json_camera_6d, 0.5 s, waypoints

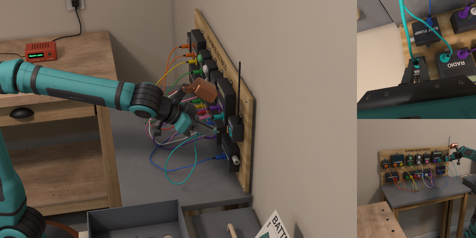R 93 35 1610, 82 39 42, -19 -51 84, 14. Camera 1088, -3 -85 -52
{"arm": {"position": [0.093, 0.035, 1.610], "rotation": [-0.542, 0.765, 0.347, -0.186, -0.511, 0.839], "gripper": 0.014}}

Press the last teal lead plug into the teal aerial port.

{"arm": {"position": [0.113, 0.038, 1.613], "rotation": [-0.541, 0.766, 0.346, -0.185, -0.510, 0.840], "gripper": 0.000}}
